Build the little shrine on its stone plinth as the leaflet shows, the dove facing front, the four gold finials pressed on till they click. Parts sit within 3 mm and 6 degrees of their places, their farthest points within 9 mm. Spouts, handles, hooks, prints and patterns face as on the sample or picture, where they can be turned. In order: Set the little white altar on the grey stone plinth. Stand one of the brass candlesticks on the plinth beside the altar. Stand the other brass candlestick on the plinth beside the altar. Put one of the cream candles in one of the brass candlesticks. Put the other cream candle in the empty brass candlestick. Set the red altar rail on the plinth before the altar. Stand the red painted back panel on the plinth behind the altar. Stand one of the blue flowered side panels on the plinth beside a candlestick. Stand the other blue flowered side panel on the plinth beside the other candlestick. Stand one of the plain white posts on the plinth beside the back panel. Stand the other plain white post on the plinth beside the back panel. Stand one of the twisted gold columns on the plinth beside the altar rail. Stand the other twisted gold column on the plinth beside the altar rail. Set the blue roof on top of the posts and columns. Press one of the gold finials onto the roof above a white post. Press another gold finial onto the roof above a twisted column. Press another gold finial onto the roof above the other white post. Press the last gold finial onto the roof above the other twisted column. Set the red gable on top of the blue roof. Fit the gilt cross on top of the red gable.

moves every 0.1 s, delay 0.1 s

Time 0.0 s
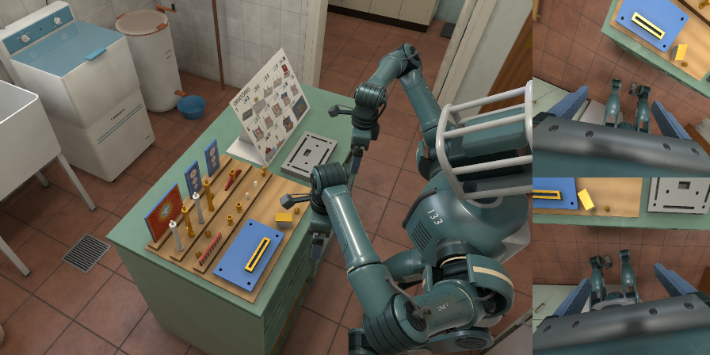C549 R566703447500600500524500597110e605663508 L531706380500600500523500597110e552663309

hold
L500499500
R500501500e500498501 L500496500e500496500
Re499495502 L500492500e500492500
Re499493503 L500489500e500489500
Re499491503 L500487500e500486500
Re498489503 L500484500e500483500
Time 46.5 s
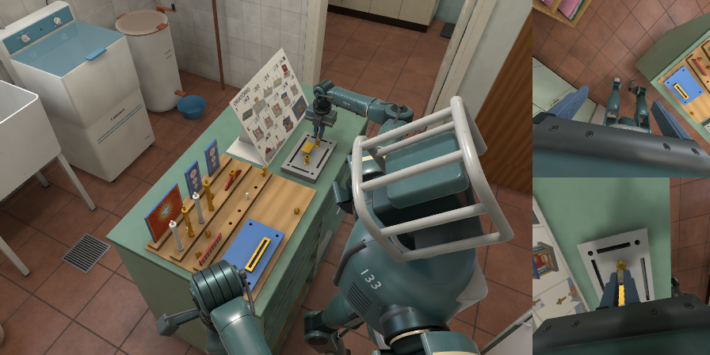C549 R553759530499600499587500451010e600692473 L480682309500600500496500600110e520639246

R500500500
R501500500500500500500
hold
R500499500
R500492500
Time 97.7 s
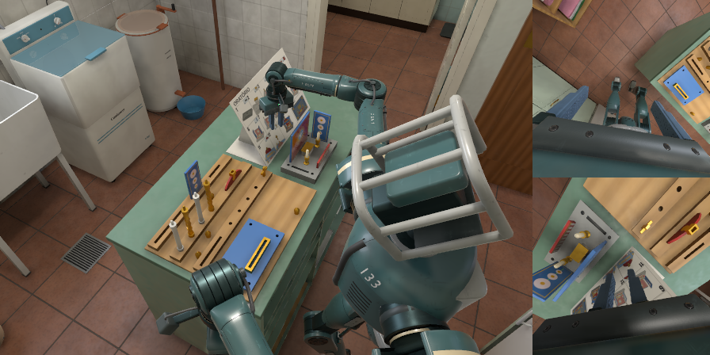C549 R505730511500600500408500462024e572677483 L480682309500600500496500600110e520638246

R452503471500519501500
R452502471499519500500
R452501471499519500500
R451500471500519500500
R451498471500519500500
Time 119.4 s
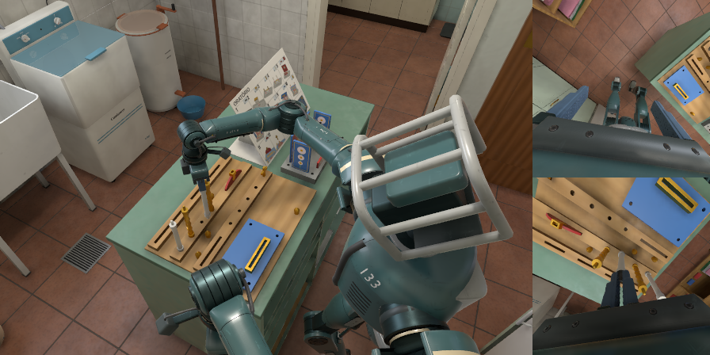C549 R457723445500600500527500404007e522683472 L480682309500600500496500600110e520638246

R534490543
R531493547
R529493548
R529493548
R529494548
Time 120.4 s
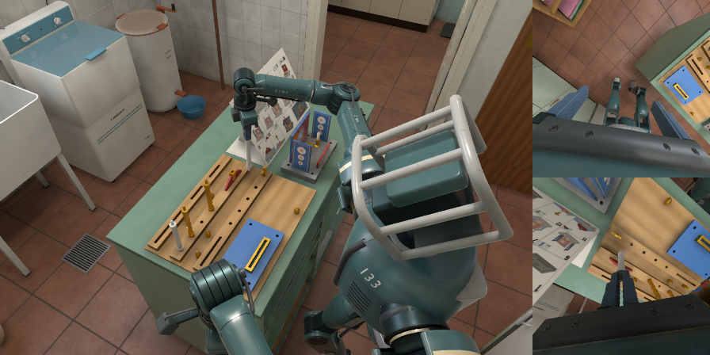C549 R489717492500600500527500404007e562679484 L480682309500600500496500600110e520638246

R533500546e526501500
R535502545
R536504544
R536504543
R537505543
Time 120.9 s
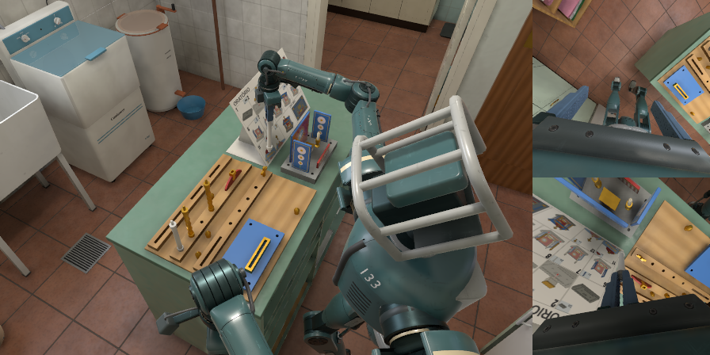C549 R509718515499600499527500404007e575678483 L480682309500600500496500600110e520638247

R537505543
R537505543e509502499
R537505543
R538506543
R537507541
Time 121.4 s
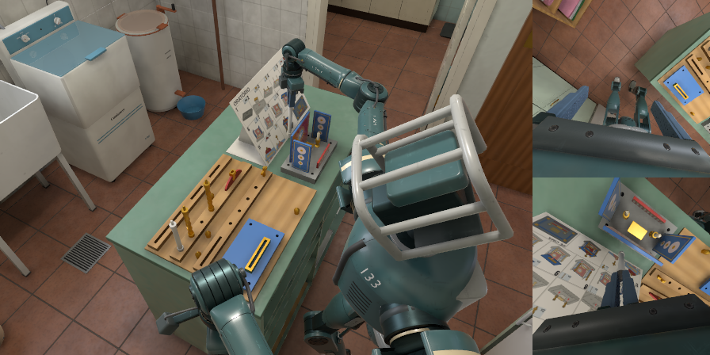C549 R529721537499600499527499404007e579678482 L480682309500600500496500600110e520638246

R534508533
R529509525
R523511514
R516511506
R510509500
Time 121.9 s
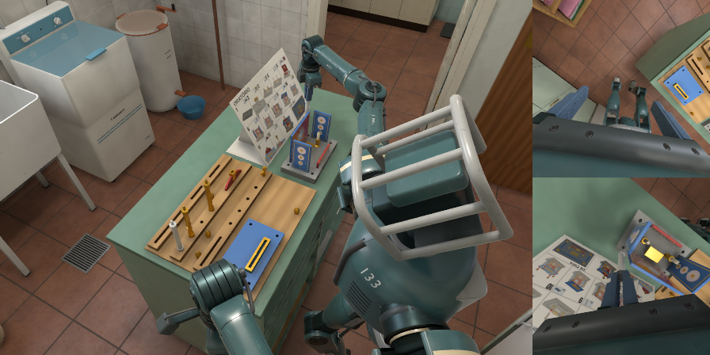C549 R544727548499600500527500404007e579678482 L480682309500600500496500600110e520638246

R505507497
R503505496
R502503496
R500502497
hold
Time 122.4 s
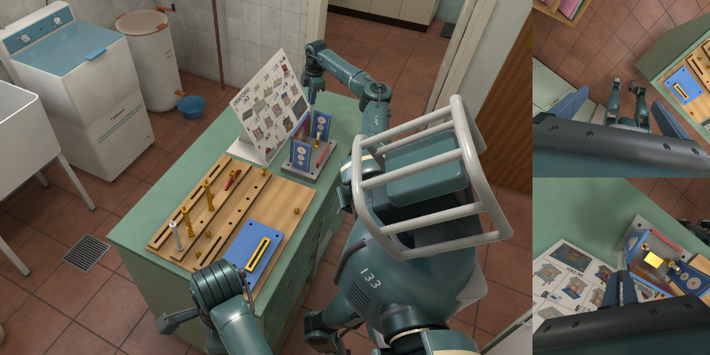C549 R545729546499600500527500404007e582678481 L480682309500600500496500600110e520638246

hold
R500500500
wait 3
R501501499e501504501
R501503499
R501504499
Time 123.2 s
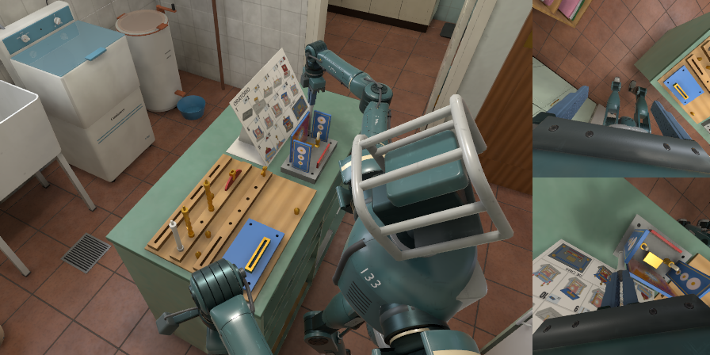C549 R545730546499600500527500404007e583679481 L480682309500600500496500600110e520638246

R501505499
R500505500
R500505500
R500506500
R500508500
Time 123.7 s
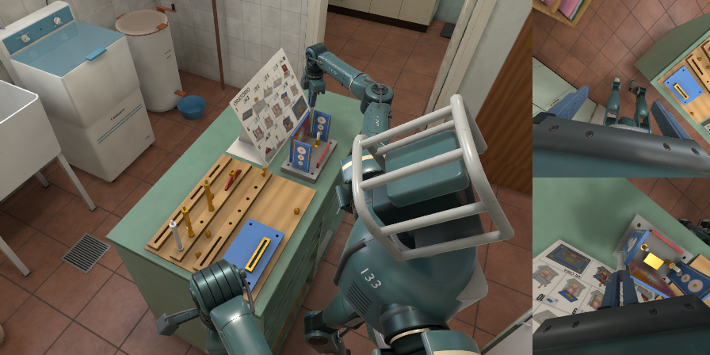C549 R546732545499600500527500404007e583679481 L480682309500600500496500600110e520638246

R500510501
R500511501
R501511501
R501509500
R501508500
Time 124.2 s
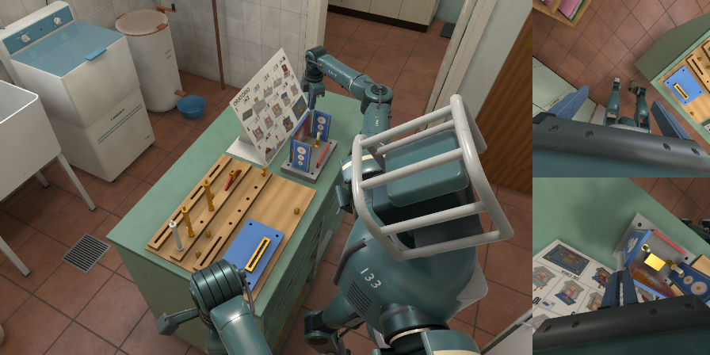C549 R545735546498600500527500404007e584680481 L480682309500600500496500600110e520638246

R500508500
R500507501499500499500
hold
hold
R501505500
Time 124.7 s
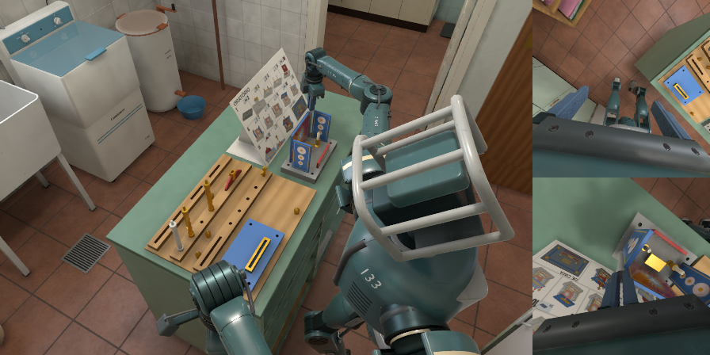C549 R545736546499600500527500404007e583680481 L480682309500600500496500600110e520638246

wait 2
R501503500
R501501500499500500513
R501500500
R501498500
R500492500
R498486499
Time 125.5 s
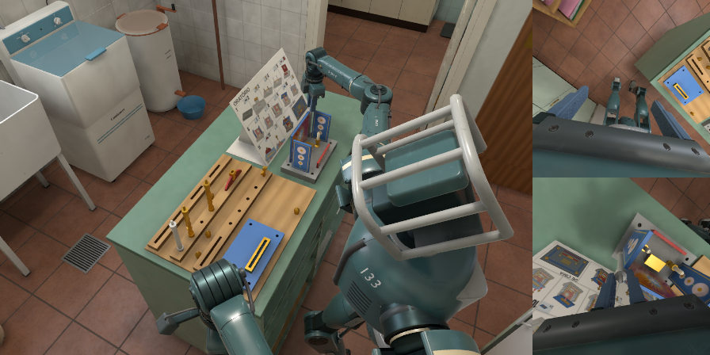C549 R546735546499600499527499404020e583680481 L480682309500600500496500600110e520638246

R493480493
R487479484
R478484472500499500500e509500498
R469492462500498500500e510502497
R465498458500498500500e505503499
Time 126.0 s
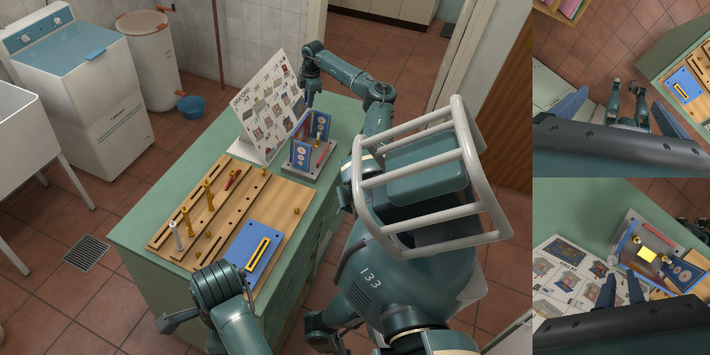C549 R538726537499600499528500404020e587679480 L480682309500600500496500600110e520638247

R464501457500498500503
R465502457499497500500
R465501457
R465501457499498500500
R465501458500498500500
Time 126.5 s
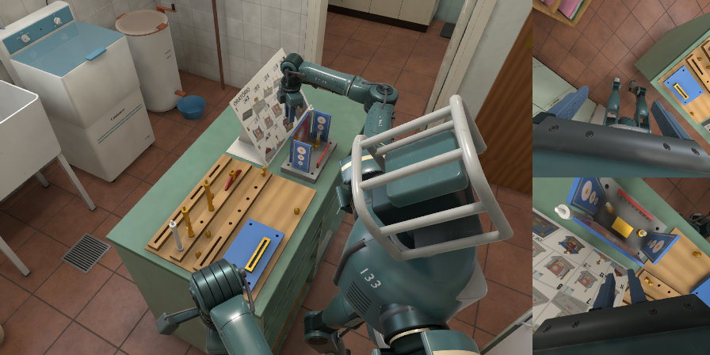C549 R519726515500600500532500405023e584678481 L480682309500600500496500600110e520638246

R464502457500498501500
R465502457499498501500
R465501458499497500500
R465501458
R465501458500498500500
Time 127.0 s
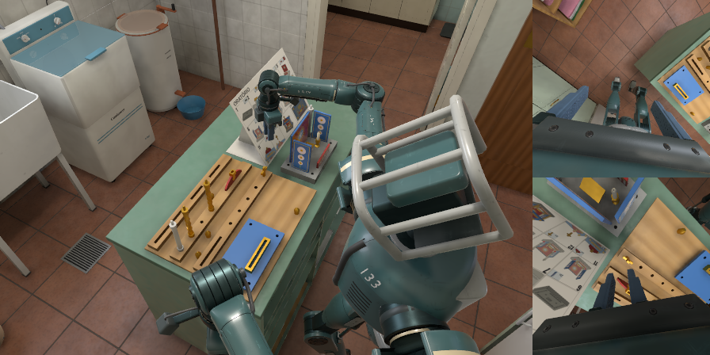C549 R500727493500600500536500407023e572678483 L480682309500600500496500600110e520638246

R466501457500498500500
R465501457499497500500
R465501458499498500503
R466501459500498500500
R466501458500498501500
